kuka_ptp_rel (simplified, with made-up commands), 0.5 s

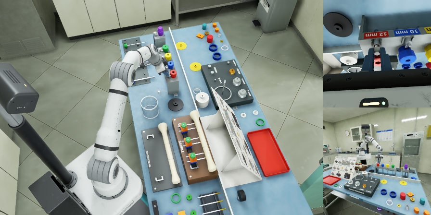R joints -30 53 72 -30 47 82, 714 290 154, 35 -21 -91, 53 85 0, 12. Torso joints 614. Base. Camera -59 -555 1466, 36 43 -82, 72 -70 -5

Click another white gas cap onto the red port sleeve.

PTP_REL {A1 0.15, A2 1.27, A3 -0.29, A4 -0.40, A5 -0.87, A6 0.47}
GRIP(0.3)
